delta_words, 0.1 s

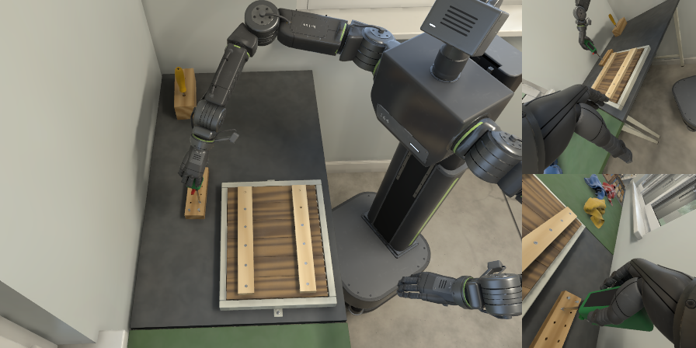R -187 1023 644, -23 97 7, -24 1 -97, 37, tips 18 2 104, 20 51 108, 2 52 108, -12 51 103, -27 44 93. L 371 976 306, 0 100 0, 88 1 -47, 81, tips 13 10 103, 18 -89 104, 3 -90 105, -11 -90 102, -24 -88 86. Base. Camera 1993, 0 84 54, 100 0 0

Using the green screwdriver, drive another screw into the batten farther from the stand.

R left 1 up 4 away 2 tipaway 0 close 15t501514498i498489496m501494498r501494498l505500500 L left 1 B500500500
